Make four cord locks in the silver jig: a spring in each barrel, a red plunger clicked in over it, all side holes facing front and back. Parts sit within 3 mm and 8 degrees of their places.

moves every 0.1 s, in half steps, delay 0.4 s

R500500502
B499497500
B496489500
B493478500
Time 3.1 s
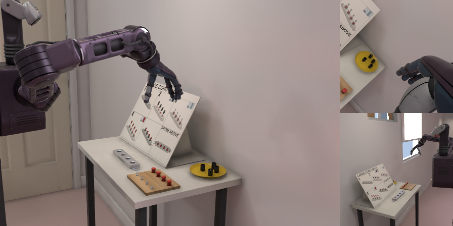C515 R494565528500600500577500564081t513490603i518589604m503590605r489590602l476588586e424536477

B490468500
B487460500
B484453501
B483449501
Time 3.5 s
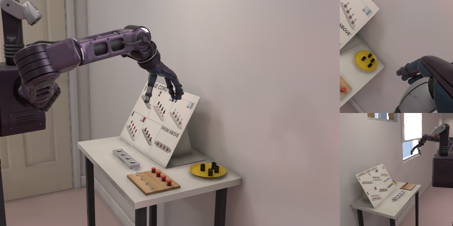C515 R496565525500600500577500563081t513490603i518589604m503590605r489590602l476588586e426536472

B483448500
R498498506 B483449500
B485453500
B487459500
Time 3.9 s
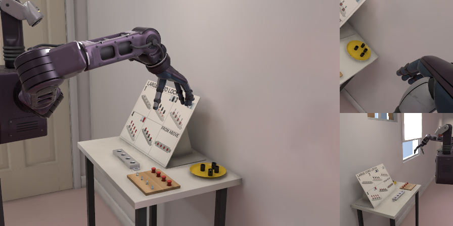C515 R504565504500600500577500564081t513490603i518589604m503590605r489590602l476588586e433536453

B489467500
B492477500
R498498506 B496488500
hold
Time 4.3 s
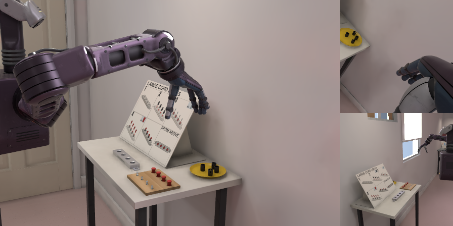C515 R512565484500600501577500564081t513490603i518589604m503590605r489590602l476588586e441536432

hold
hold
hold
hold
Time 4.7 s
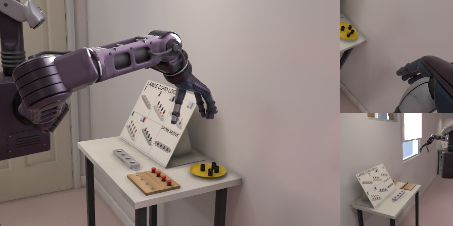C515 R514565478500600500577500564081t513490603i518589604m503590605r489590602l476588586e444536426

hold
hold
R500500504
R500510502e500512500
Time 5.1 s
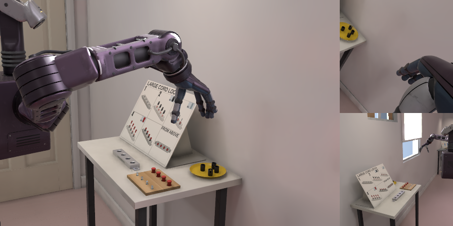C515 R514565478500600500577500564081t513490603i518589604m503590605r489590602l476588586e444536426

R500526502e500528500
R500540502e500544500
R500544502e502548500
R500538502e502542500
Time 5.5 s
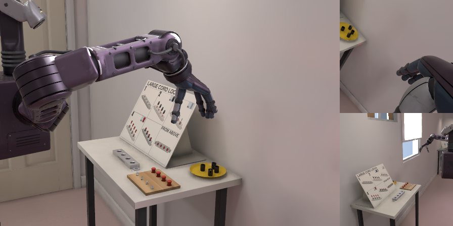C515 R514566478500600500577500564081t513490603i518589604m503590605r489590602l476588586e444537426

R500522504e500524500
R498508504e498510498
hold
hold
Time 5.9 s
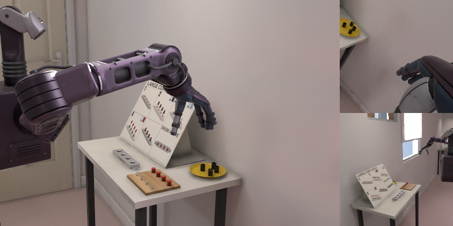C515 R514574478500600500577500564081t513490603i518589604m503590605r489590602l476588586e444545426

hold
hold
Rm500498500
Ri498500500m500483498r500489501l500497502
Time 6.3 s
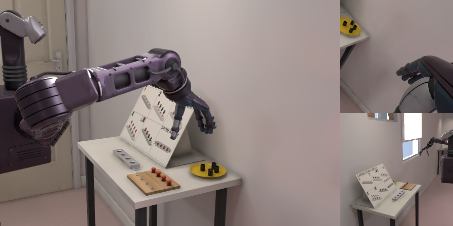C515 R514575478500600500577500564081t513490603i518589604m503590605r489590602l476588586e443546426

Ri496500500m500460486r500467495l501480506
Ri496500500m501453466r501449473l505453495
Ri497500500m502467462r502458459l506449470
Rm501487473r502480461l504469461
Rr501495482l501493471
Rm500500496l500500490
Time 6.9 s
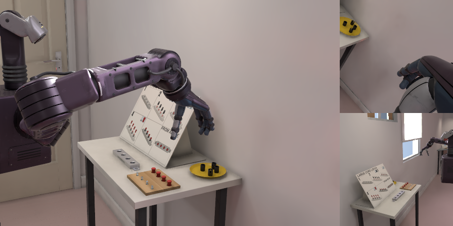C515 R514575478500600500577500564067t513490603i514589604m504549590r490554595l478563592e443546426

Rr500500498
R502502502r500501496l500500498
R506512504502502504500r500501497e510510499
R514530507503506508500e522528496
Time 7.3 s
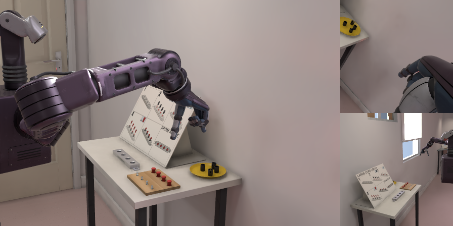C515 R514575478500600500577500564061t513489603i513589604m505537563r492533559l482532552e443546426

R521552512505510512500e534544494
R529572520507514517500e552558500
R536586535507516519500e562570505
R538598555507516521500e577578518
R537606577505516520500e586580532
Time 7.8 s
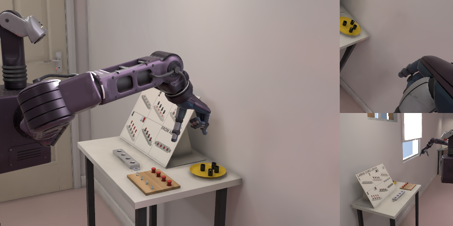C515 R516579479496600502579501562061t513489603i513589604m505537562r492534556l482532550e448551425

R535606597499514518500e593582547
R532600617495512514500e595576567
R524588636493510510500e598568585
R515576649492510501500e591554597
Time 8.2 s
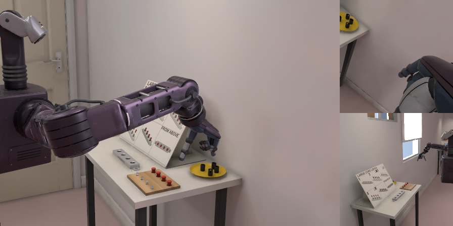C515 R522597486483598508584510553061t513489603i513589604m505537562r492534556l482532550e462566429

R509558653490508493500e580538606
R503540653489506485500e572522616
R495524646491504481500e560508615
R492508636494502477500e546496608
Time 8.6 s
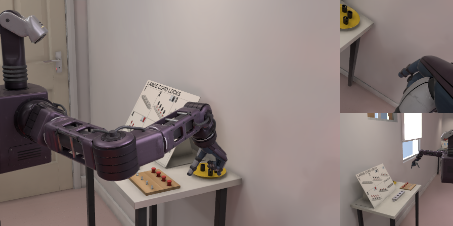C515 R528617510474596507587520546061t513489603i513589604m505537562r492534556l482532550e482580445

R490498616496502476500e533492595
R487492595498502476500e522488578
R486490575499500480500e515490565
R490490551501500486500e509490545
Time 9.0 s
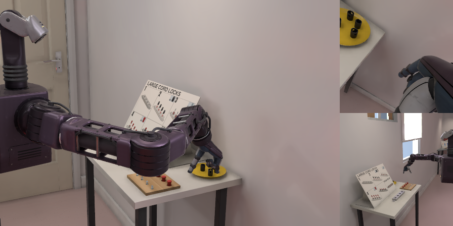C515 R529624540483599501590515541061t513489603i513589604m505537562r492534556l482532550e494582468

R494494528501500492500
hold
hold
hold
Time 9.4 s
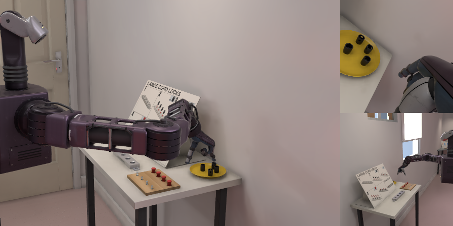C515 R528623558498600500591502541061t513489603i513589604m505537562r492534556l482532550e498580481

hold
hold
R496498502
hold
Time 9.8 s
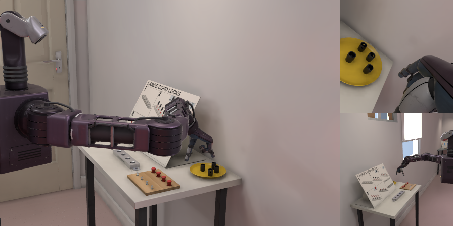C515 R528623560500600500591500540061t513489603i513589604m505537562r492534556l482532550e498580483

hold
R496498500
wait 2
R498498504t500509501i500492501
R500500506t500512501i500489501e502494506
R501502512t500514501i500485501e501490510
R501504518t500512500i500487500e503486514
R500506526t500512500i500487500e503488520
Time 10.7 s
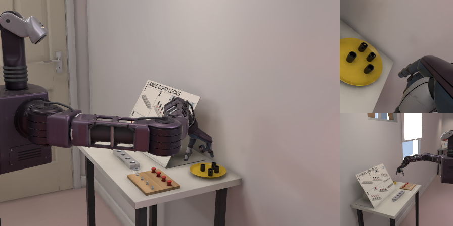C515 R527623560500600500591500540060t513490603i513588604m505537562r492534556l482532550e498580483

R502508530500498500500t500513500i500488500
R505510538t500511500i500495500e504494534
R507514543i500495500e503498542
R506514549t500502499i500494499e501502548
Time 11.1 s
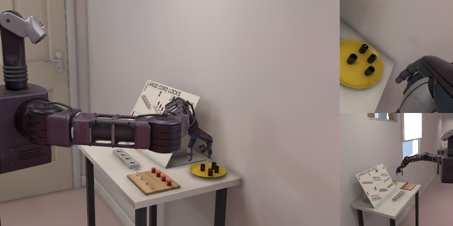C515 R528624563500600500591500540034t513506605i513570605m505537562r492534556l482532550e498577486

R504518550t501516495i502478494m500500498r500500498l501501498e499508548
R506518553t500507499i500493499m501500500r500500499l500500499
R506520551502498498500t501519495i502485495m500500498r500500498l500500498
R507522547t500492502i499511503m500500501r500500501l500500501
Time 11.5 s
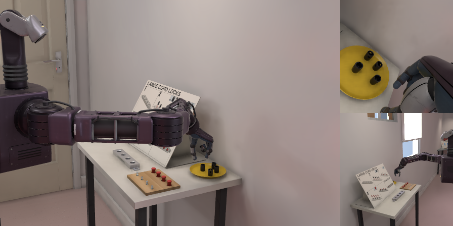C515 R529626571499600500591501541018t513518605i513562605m505537562r492534556l482532550e499577495

R505520542
R503520536t499487503
R502520530
R501518520
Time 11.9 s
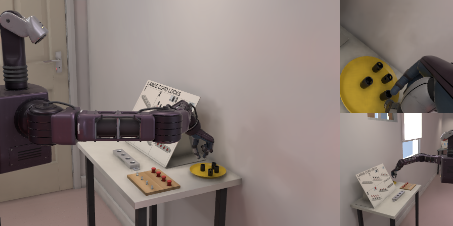C515 R531630581500600500591500542000t513533601i514545602m505537561r492534554l482533549e498580505

R499516514
R499512508
R498508504500498500500
hold
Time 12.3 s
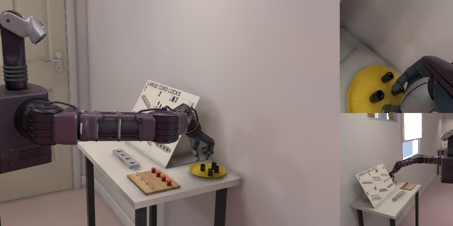C515 R532635588500600500591500542015t513520604i513558605m505537562r492534555l482533550e496582512

hold
R498498500
hold
hold
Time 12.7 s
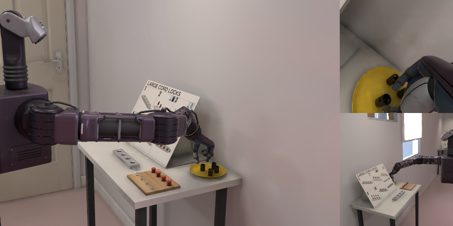C515 R532637589500600500590500543016t512519605i513559605m505537562r492534555l482533550e496584513

R498504500
R498512500
R498516502
R498516502
R498514500
R498512500
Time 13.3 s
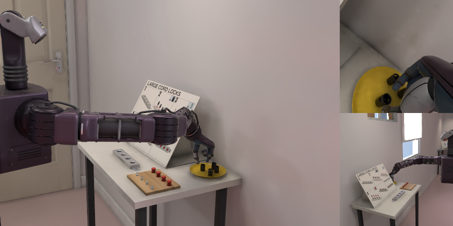C515 R533637589500600500590500543016t512519605i513559605m505537562r492534555l482533550e496584513

hold
hold
hold
Rt500506500i500496500
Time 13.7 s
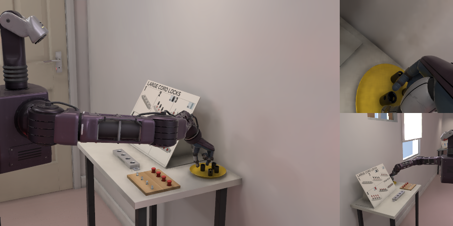C515 R533641589500600500590500543016t512519605i513559605m505537562r492534555l482533550e496586513

hold
Rt500505500i500495500
Rt500504500i500495500
Rt500504500i500495500
Rt500502500i500499500
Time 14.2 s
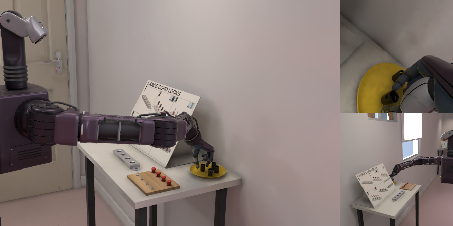C515 R533642589500600500590500543012t512522605i513557605m505537562r492534555l482533550e496586513

Rt500504499i500495499r500500499l500500499
Rm500500498r500500498l500500498
R498498500500498498500t501506498i501493498m500500497r500500497
R498488500500496498500l501500498
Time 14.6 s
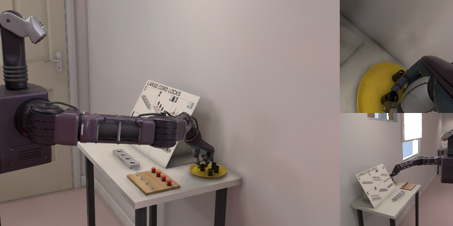C515 R533642589500600500590500543007t513526605i513553606m505537562r492534555l482533550e496586513

R494474498500492500500m500500498r500500498
R478456494500488500500t500506499i501495499m500500498r500501498l500501498
R457446489500484500500e510466469
R427452481500480500500e511468459
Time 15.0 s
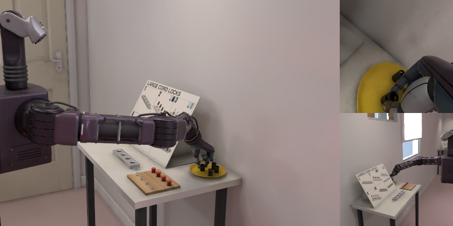C515 R533642589500600500590500544006t513526605i513552606m505537560r492534553l482533548e496586513

R403466477500476500500e509474455
R389484478498470500500
R385494484498468502500
R384498496500466502500
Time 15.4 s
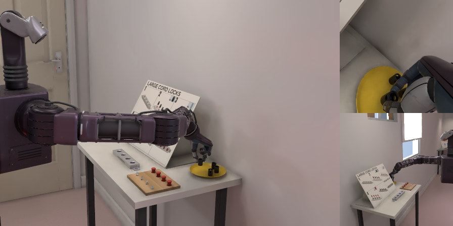C515 R527633588500600501586499551006t512526605i513552606m505537558r492535551l482534546e498580507

R383500506500462502500
R382500518498460502500
R386500528498458502500
R391500540500458500500e492496550
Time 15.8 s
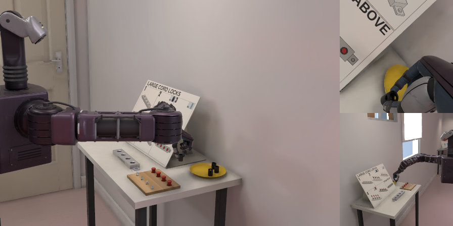C515 R506630584501600500574499567006t512526605i513552606m505537558r492535551l482534546e498579500

R396500553500460500500
R403500563500462500500
R412500574500462502500
R420500582500464502500
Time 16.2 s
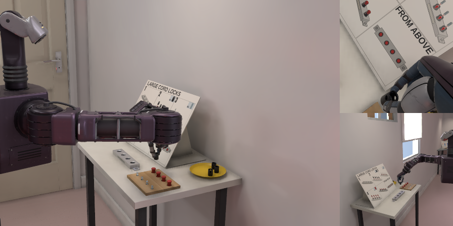C515 R484630588500600500553500585006t512526605i513552606m505537558r492535551l482534546e498579507

R427500589500466500500e464498586
R435502594502470500500e458494585
R443504594502472500500e452500583
R453512589502476500500
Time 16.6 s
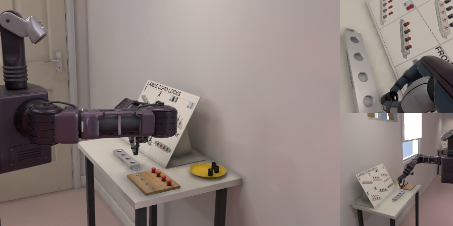C515 R466630601500600500528500596006t512526605i513552606m505537558r492535551l482534546e493580523

R464520576502480500500
R478526549502486500500t502506498
R490526523502490500500
R500516506
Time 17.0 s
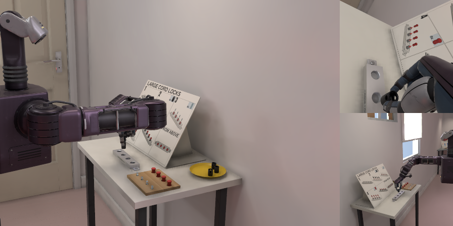C515 R453631619500600500508500600006t512526605i513552606m505537558r492535551l482534546e484580539

hold
hold
R498500500
hold
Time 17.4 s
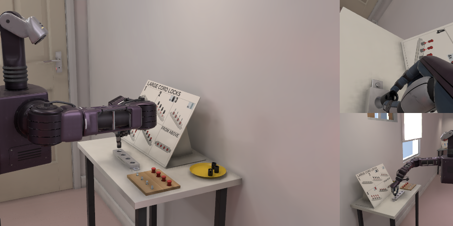C515 R449636628500600500498500600005t513526604i513552606m505537558r492535551l482534546e479584544

R498504500500502500500
R498510500500506500500t500505499
R498514500500506498500
R498516500
R498518500
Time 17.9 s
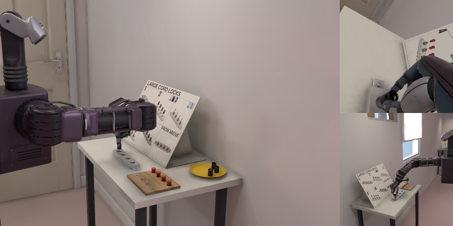C515 R450637628500600500498500600005t513526604i513552606m505537558r492535551l482534546e479584544

R498516498
R498510498
R498504500
hold
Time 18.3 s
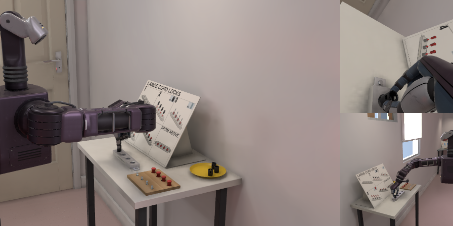C515 R450640628500600500501500600006t513526605i513552606m505537558r492535551l482534546e479586545

hold
hold
Rt500503499i500497499
Rt500501500i500500501
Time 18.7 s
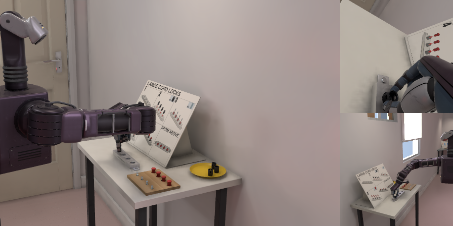C515 R450641628500600500501500600006t513526605i513552606m505537558r492535551l482534546e479587545

Rt500498500i500502500
Rt500496500i500504500
Rt500493500i500508499m500500501r500500501l500500501
Rt500495500i499508499m500500502r500499502l500499502
Rt500498500i499507499r500499503
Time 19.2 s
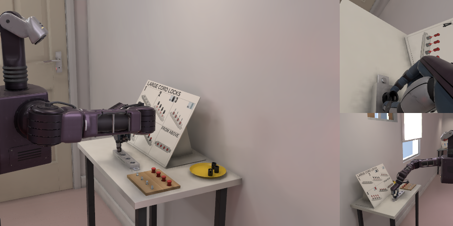C515 R450641628500600501501499600007t513525605i513553606m505537558r492535551l482534546e479587545

Ri500501500m500500502l501499502
R498492500500502500500i500498500m500500503r500500502
R498480498500504500500l500500501
R505468482500508500500r500500501l500500501
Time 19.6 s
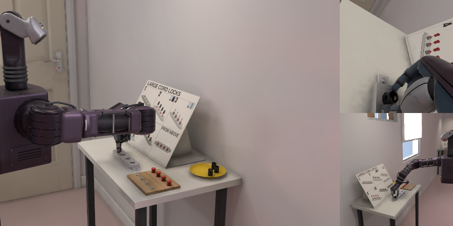C515 R450642628500600500501500600017t513519605i513560605m505537559r492534552l482533547e479587545

R519460455500510500500
R533464428500514500500e546468443
R547476407500518500500
R558488398498520500500
